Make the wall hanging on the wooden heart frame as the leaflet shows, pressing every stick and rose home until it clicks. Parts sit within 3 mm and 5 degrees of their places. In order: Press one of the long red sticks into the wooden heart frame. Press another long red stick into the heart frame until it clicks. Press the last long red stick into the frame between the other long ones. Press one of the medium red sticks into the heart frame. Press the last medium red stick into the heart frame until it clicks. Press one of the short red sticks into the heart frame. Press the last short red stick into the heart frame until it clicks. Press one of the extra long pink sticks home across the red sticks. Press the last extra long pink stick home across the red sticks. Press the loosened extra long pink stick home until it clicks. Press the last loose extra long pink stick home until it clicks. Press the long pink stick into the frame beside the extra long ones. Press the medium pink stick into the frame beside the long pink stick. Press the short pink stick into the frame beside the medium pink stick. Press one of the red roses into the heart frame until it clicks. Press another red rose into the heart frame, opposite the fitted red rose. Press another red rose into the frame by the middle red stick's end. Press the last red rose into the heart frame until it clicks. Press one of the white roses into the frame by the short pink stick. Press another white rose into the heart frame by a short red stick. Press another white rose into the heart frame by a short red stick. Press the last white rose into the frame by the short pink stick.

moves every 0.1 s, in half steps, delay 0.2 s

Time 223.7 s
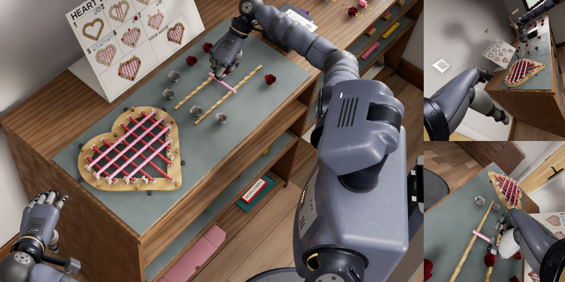C557 R537893565500600500434500425008t518531606i518563607m507544574r490541566l479539559e610845536 L436847417508591540491540409096t515512623i521394624m504394625r487393622l472396602e498824346

R495514495
R498506498
hold
hold
hold
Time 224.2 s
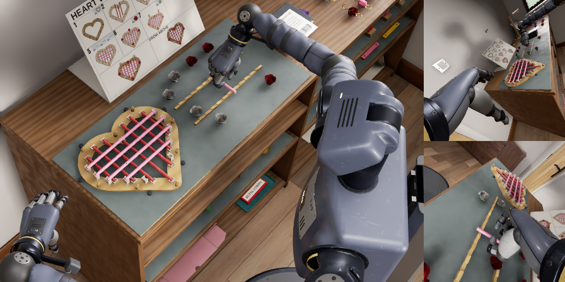C557 R536899565500600500434500425008t518531606i518563607m507544574r490541566l479539559e608848535 L436847417508591540491540409096t515512623i521394624m504394625r487393622l472396602e498824346

R502512500
R502526500
R500530500
R500524500
R500514500
hold
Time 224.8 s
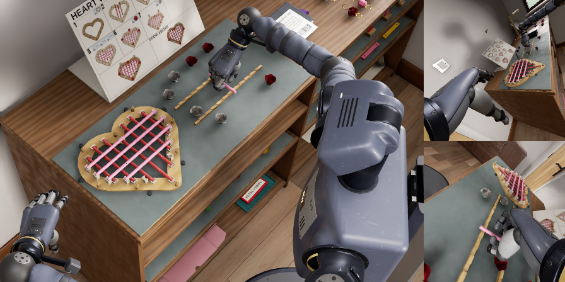C557 R536904565500600500434500425008t518531606i518563607m507544574r490541566l479539559e607850534 L436847417508591540491540409096t515512623i521394624m504394625r487393622l472396602e498824346

hold
hold
Rt500505500i500496500
hold
Ri501496500
Ri501495500
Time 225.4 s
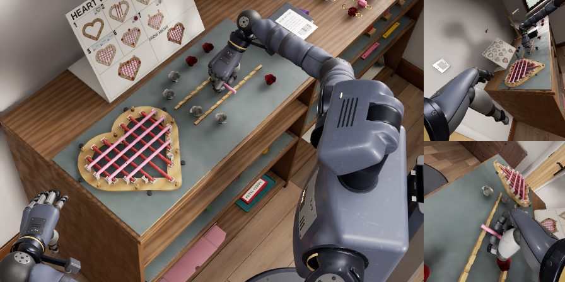C557 R536905565500600500434500425003t518534606i518561607m507544574r490541566l479539559e607850534 L436847417508591540491540409096t515512623i521394624m504394625r487393622l472396602e498824346

hold
Rt500501500i500496500
Rt500502498i500497498
Rt501511493i502490493m500500498r500500498l500501498
Rt503519487i504483487m500500497r500500497l501500497
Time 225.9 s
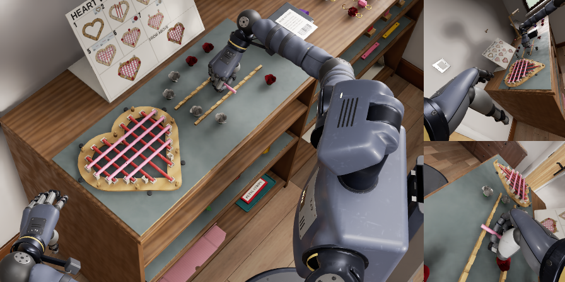C557 R536905565500600500434500425000t518536606i519557608m507544574r490541566l479539559e607850534 L436847417508591540491540409096t515512623i521394624m504394625r487393622l472396602e498824346

Rt503519487i504482487m500500497l501500497
R500492498t503520488i504481487m500500497r500500497l501501497
R498476498t503519489m500500497r500500497l501500498
R494464489500504500500m500500497l500500498
R484462473500512502500t503519488m500500497r500500497l500500498
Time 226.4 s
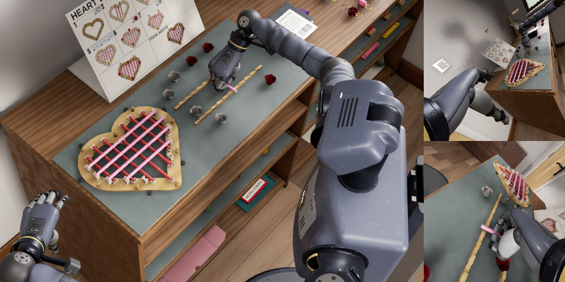C557 R536903564500600500434500425000t518538604i519555607m507544569r490541561l479540555e608849534 L436847417508591540491540409096t515512623i521394624m504394625r487393622l472396602e498824346

R474472457499522504500
R466484446499532506500m500500497r500501497l500501498
R463492439499538506500
R461498437499538506500
R461500437499538508500m500501498r499501498l500501499
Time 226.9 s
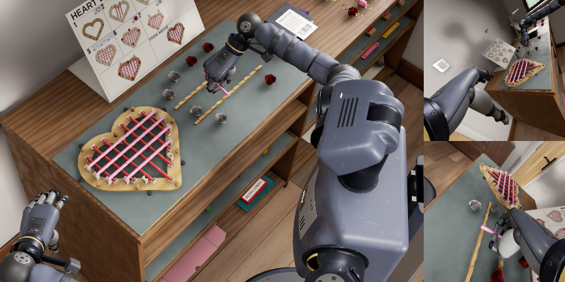C557 R529897553497600500419498442000t517538604i519555607m507544565r490541558l479540552e614854528 L436847417508591540491540409096t515512623i521394624m504394625r487393622l472396602e498824346

R461500437499538508500
R461500437501538508500
R461500437501538506500
R461500437499538506500
R459500437499538508500
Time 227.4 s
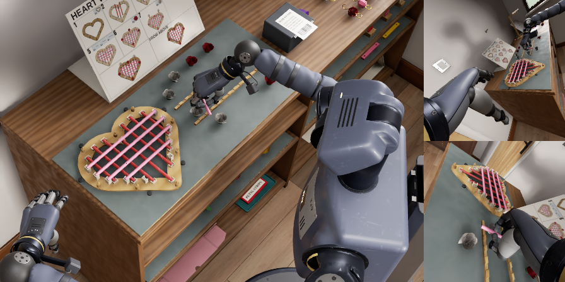C557 R519897538491600502405492470000t517538604i519555607m507545563r490542556l478541551e617862519 L436847417508591540491540409096t515512623i521394624m504394625r487393622l472396602e498824346

R459500437499538508500
R459498437499538506500
R462500435501538506500
R461500437501538506500
R461500437501538506500
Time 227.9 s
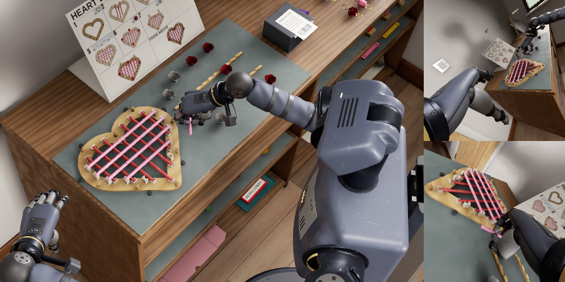C557 R507897520486599506401486508000t517538604i519555607m507545563r490542556l478541551e612875500 L436847417508591540491540409096t515512623i521394624m504394625r487393622l472396602e498824346

R461500437501538506500e457532412
R461500437501538506500e462520431
R461500439501538506500e463512450
R461500439499538506500e460510457
R461500439499538506500e455508463
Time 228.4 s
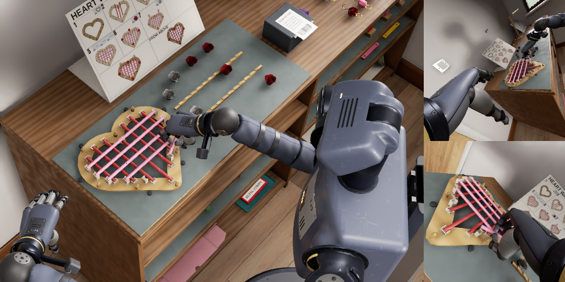C557 R497897503483598511411480542000t517538604i519555607m507545563r490542556l478541551e601883480 L436847417508591540491540409096t515512623i521394624m504394625r487393622l472396602e498824346

R461498439501532506500e451504474
R459494439501526504500e447500488
R469498453502518502500e457498501
R485510477500508502500e482498513
R499518496e501500520
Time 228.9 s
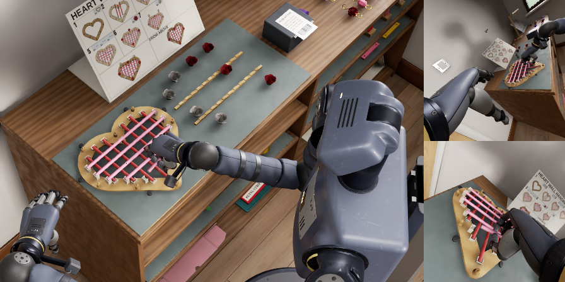C557 R486896488482597516427476564000t517538604i519555607m507545563r490542556l478541551e588884474 L436847417508591540491540409096t515512623i521394624m504394625r487393622l472396602e498824346

Re502498523
hold
hold
hold
R500506500500508502500e498498512
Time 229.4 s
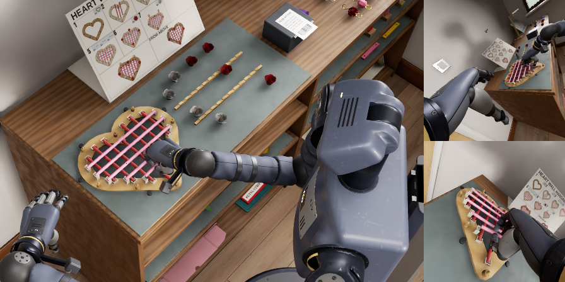C557 R486899487482597516427476564000t517538604i519555607m507545563r490542556l478541551e588883478 L436847417508591540491540409096t515512623i521394624m504394625r487393622l472396602e498824346

R500512500499514506500e497498520
R500514502e497498522
R500512502500504502500t504519489i505481486r500501499e499498520
R500512500e499496520
R500514500e499496520
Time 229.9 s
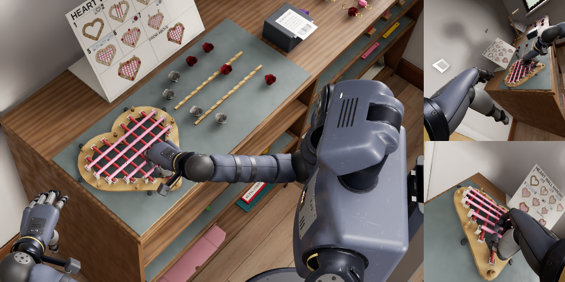C557 R486901487481597516432475569000t517538604i519555607m507545563r490542556l478541551e588883482 L436847417508591540491540409096t515512623i521394624m504394625r487393622l472396602e498824346

R500516498e500498512
R502516500
R502518500
R502520500500500498500
R502522500
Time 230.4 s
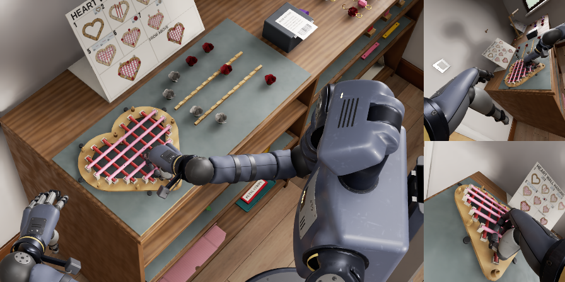C557 R486904487480597517433474569000t518539604i519555607m507545563r490543556l478541551e588882485 L436846417508591540491540409096t515512623i521394624m504394625r487393622l472396602e498824346

R502522500t504518491
hold
Rt504517493
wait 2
R502512500t501509497i502489494
R502506500t499500500i500499500
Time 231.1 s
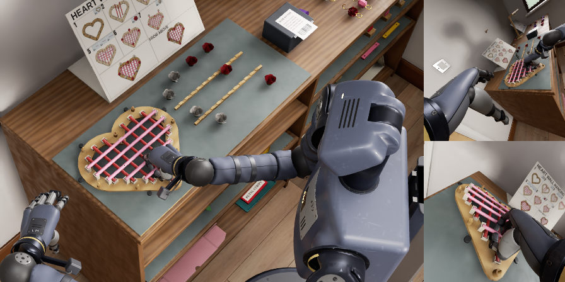C557 R486905487480596517433474569000t518539602i519555606m507545563r490543556l478541551e588882485 L436846417508591540491540409096t515512623i521394624m504394625r487393622l472396602e498824346

R502504500t500498500i500501500
R500500500t500497500i499501500
Rt500496502i499502500
R502494500i499502499
R502482500t500498500
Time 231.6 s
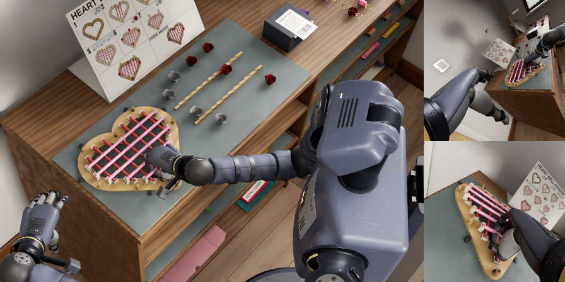C557 R486904487481597517433475569000t517536602i519558607m507545563r490543556l478541551e588882485 L436847417508591540491540409096t515512623i521394624m504394625r487393622l472396602e498824346

R500464500t500501499
R500446500t501500500i499502501m500499504r500498502l500499502
R500436500t500499502i499503501m500500506r500498506l500499503
R500446500t500497502m500500506r500498505
R500464500t500497502i500502501m499500506r500501505l501499505
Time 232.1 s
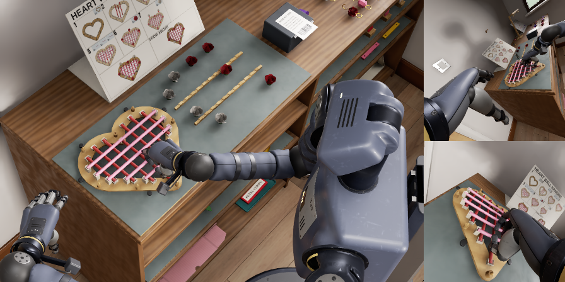C557 R486896487481597517433475569003t518534604i518561606m507544565r490541557l478541552e585882484 L436847417508591540491540409096t515512623i521394624m504394625r487393622l472396602e498824346

R500482500m499499505r500500505e489496506
Rt500499501l501499504
R500500500m500500502r500499503l500500502
hold
Rl500500501
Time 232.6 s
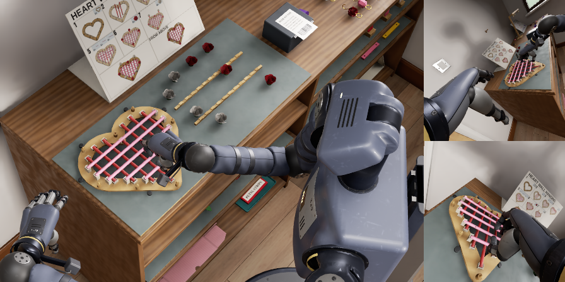C557 R486889487481597517432475569007t517531606i518563608m506543573r490540565l479539558e583882485 L436847417508591540491540409096t515512623i521394624m504394625r487393622l472396602e498824346

Rt500497505i499504506m500500505
Rt500486514i498517515m499504521
Rt501471518i500531517m498525543
Rt499465512i505533510m498548544
Rt499472504i504522502m500557529
Rt497485499i506511498m502538509
